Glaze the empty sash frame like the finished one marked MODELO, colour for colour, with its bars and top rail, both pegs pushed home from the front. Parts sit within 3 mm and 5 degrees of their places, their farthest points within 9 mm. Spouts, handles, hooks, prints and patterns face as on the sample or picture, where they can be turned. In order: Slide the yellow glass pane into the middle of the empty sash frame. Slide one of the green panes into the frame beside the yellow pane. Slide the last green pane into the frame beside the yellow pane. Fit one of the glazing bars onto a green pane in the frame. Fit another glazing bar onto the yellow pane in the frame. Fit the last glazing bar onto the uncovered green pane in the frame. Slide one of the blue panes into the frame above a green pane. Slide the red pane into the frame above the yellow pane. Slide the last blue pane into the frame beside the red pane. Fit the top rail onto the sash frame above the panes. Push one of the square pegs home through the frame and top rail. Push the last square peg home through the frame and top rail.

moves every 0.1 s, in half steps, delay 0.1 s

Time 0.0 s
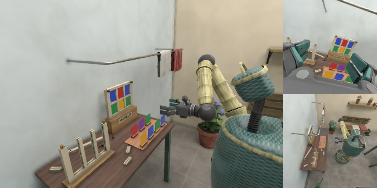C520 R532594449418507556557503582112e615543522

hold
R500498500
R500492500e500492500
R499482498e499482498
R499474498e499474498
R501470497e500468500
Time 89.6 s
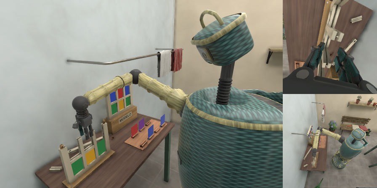C520 R408634448492598518419483556045e486568532

R464432508495510518500
R449456514491514526500
R441474516486516529500
R440488515486518529500e514518517
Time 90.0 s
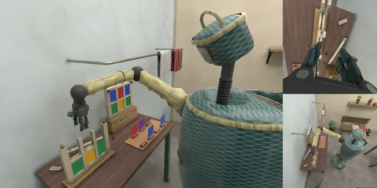C520 R400620450479597514426475563055e489563533

R439500513486518529500e506526513
R435514508485518527500
R432530508487520526500
R430548504487524524500
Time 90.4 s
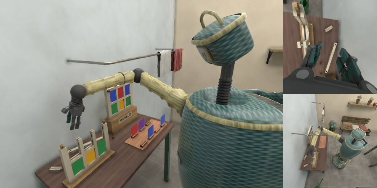C520 R386621452462592508442470576055e491567536

R430564500485526517500
R432578496484526509500
R439586493482524498500
R447588490483522490500e452542465
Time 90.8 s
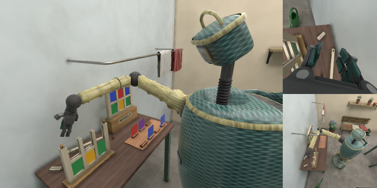C520 R369637452456590505462477590055e482575531

R455588487485522481500e447544459
R461588483487522477500
R468584481490522475500
R470582482492520474500
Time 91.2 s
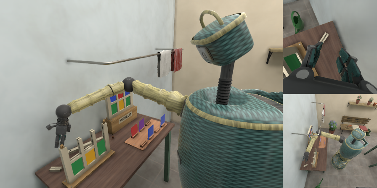C520 R361654450470596502474490596055e474581523

R472578480493520473500
R472578480496520473500
R472578478496520473500
R475572478499520474500
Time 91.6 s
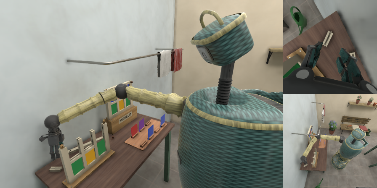C520 R353674445495600500490500599055e458592505

R478564481500518476500
R483550485502514482500
R490534490502510489500
R495516493501504494500
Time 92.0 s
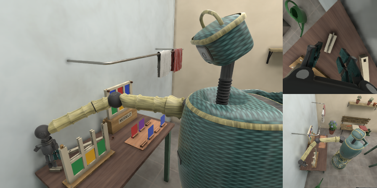C520 R350685442509600500500500600055e451599492

hold
hold
R500498500
hold
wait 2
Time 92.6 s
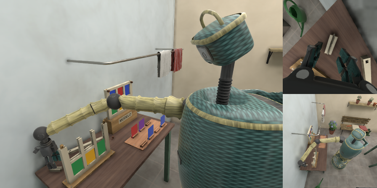C520 R349687441511599500501500600055e450601489

R498498501
R498498501500502500500
R500500500
R502500499500500500500
hold
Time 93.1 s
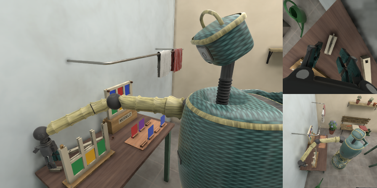C520 R349687441511599500502500600055e450601489

R500500500
R500508500
R501520497
R502530496
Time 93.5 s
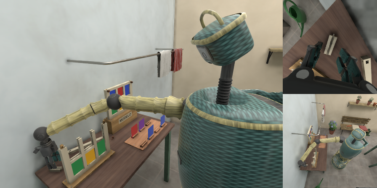C520 R349689441511599500502500600055e450602488

R502536496500502500500
R501534497
R499524498
R500510500
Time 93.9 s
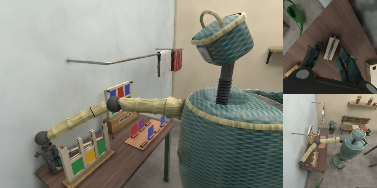C520 R349696441511599499503500600055e449606487

hold
R502500499500500500460
R502500499500500500460
R500500500500500500460
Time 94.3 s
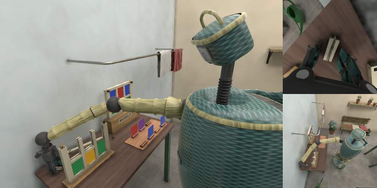C520 R349696441511599499503500600050e449606487

R500498500500500500460
hold
hold
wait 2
R500486500e505500507
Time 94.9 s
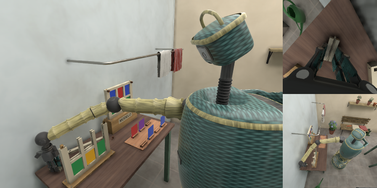C520 R349696441511599499503500600025e449606487

R502472499
R509448503498494501500
R520428508498486501500
R528410512498482501500
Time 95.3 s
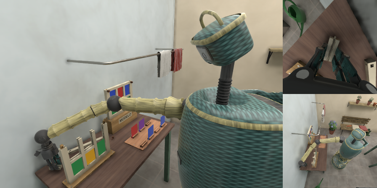C520 R350688442510599499499501600025e452600492

R535404515497478502500
R540404516496476501500
R544406518496476501500
R550408519496476501500
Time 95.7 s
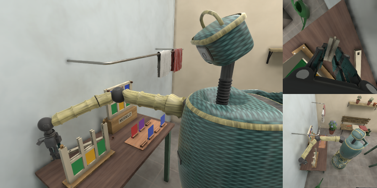C520 R357670445508600499485502599025e457591502

R555412520498476501500
R559416522498474501500e548468559
R563418525498474501500
R567424527497474499500
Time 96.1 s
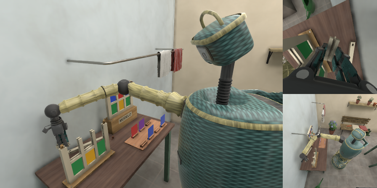C520 R369651449506600499466503594025e467582515

R569426526497474499500
R573428528498474501500
R577432527498474501500
R583438528498472501500
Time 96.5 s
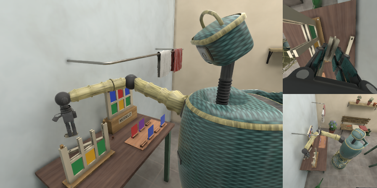C520 R386633457503600499446503584025e483575531

R585450529498472501500e566496554
R591468530500470500500e569508554
R595484532501468502500
R591502527501470502500
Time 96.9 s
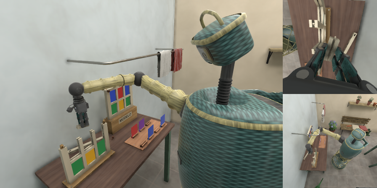C520 R405624463501600499429501571025e499575543

R581514522502474499500
R556516515502482499500
R533512509502488499500
R516506501
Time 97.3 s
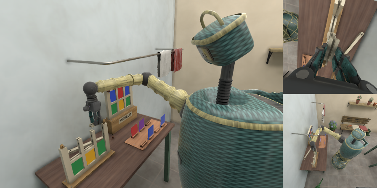C520 R419626468500600500419500559025e508577549

R504502499
hold
hold
R502504499498500501500
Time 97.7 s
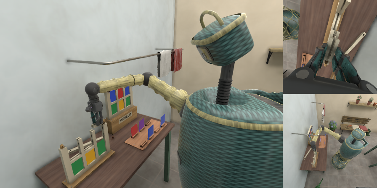C520 R421627468500600501417500556025e509578550

R503510501
R503514501
R500512500
R500508500
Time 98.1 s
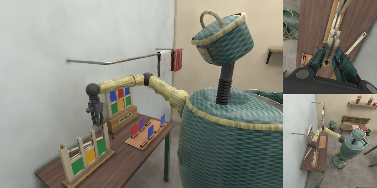C520 R422629469500600500418500557025e510579551

R503504501503498498500
R503504501505498497500
R502504499507500495500
R502506499507502495500
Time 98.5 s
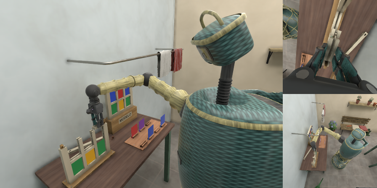C520 R422631469501600502417500556025e509579550

R500508500505500497500
R500512500505500497500
R500516500507500495500
R499528498e485512493
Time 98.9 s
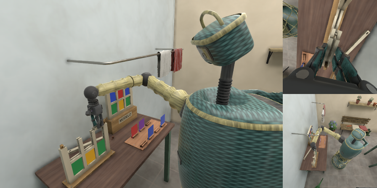C520 R422632469504600506417500556025e506578549

R501540497
R502556499503500505500
R502566499508500512500
R505570497513500515500
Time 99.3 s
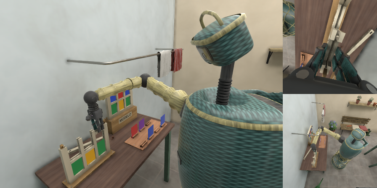C520 R421641469504600509417499556025e505581548

R505566497514500520500
R503558498510500515500
R503546498505500507500
R501532497e498514501
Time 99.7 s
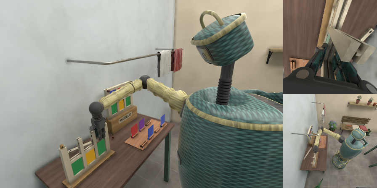C520 R422656468492598517418484556025e505584548

R501520497e498514501
R502510499
hold
hold
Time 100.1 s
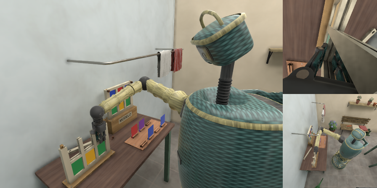C520 R422661468492598518419483555025e504587548

R502502499500500500516
hold
hold
R499498498
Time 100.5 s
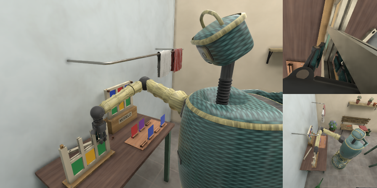C520 R422661468492598518419483555042e504587548

R499496498
R500486500
R503472498
R514456488
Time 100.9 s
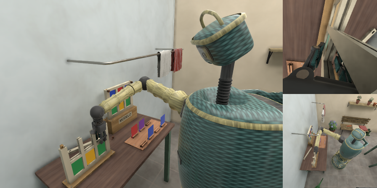C520 R422660468492598518419483555042e504586548

R530444477
R555448460
R573460454498500501493
R577464478495498506500
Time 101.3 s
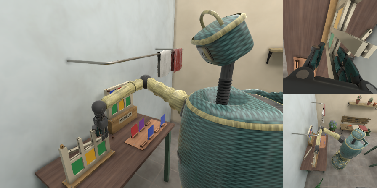C520 R429650463491598518419483555042e506582549

R575462514490498510500e589514545
R566464547485498513500e622532554
R555466566483496514500
R545472576485496517500
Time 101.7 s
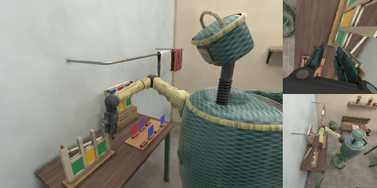C520 R445642465483598511419480556035e524585557

R541480581486496519500
R536492587488496521500
R529504594489496522500
R530518596490496521500
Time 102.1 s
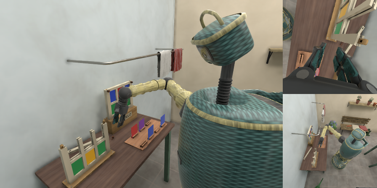C520 R454637483469595499421474555035e559595566

R536526594491498518500
R550530580487498514500
R564534568484496509500
R577538556482496502500
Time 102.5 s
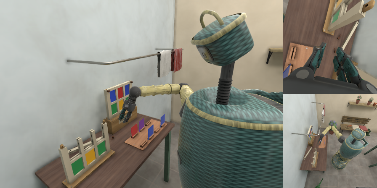C520 R462643504456589490423469556035e593608563

R586538543479496498500e624536454
R592536531477494494500
R595534525475494493500
R595532522475496493500
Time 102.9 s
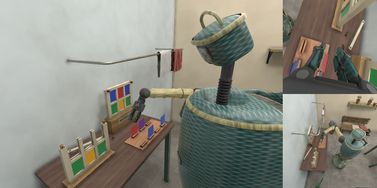C520 R480651514457587475421478557035e622618553

R597532521475496493500
R593530516475494493500
R587526513478494493500
R566520511484496494500
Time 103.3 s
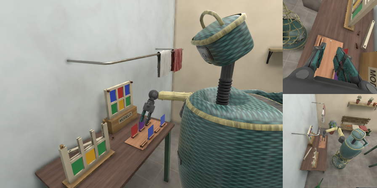C520 R501658519462582457418492557035e643625539

R542512505489498495500
R521506502495498496500
hold
R500500500499500498500
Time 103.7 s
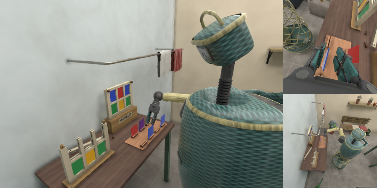C520 R512661521465579449417499556035e651627532

R499500498
hold
hold
hold
R501500497
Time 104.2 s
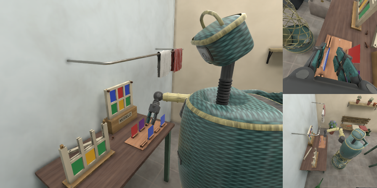C520 R512661521465579449417500556035e651627533

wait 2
R499500498
R501510497
R501524497
R501536497
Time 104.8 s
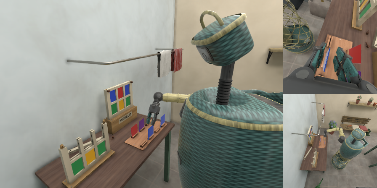C520 R512663521465579449417500556035e651627533

R499540498
R499536498
R501528497
R501516497
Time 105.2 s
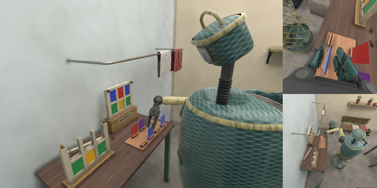C520 R512672520465579449417500556035e651629532

hold
hold
R500498500502500499465
hold
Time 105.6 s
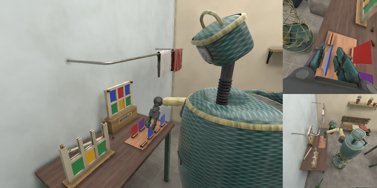C520 R512673520465579449417500556033e651629532

hold
hold
hold
hold
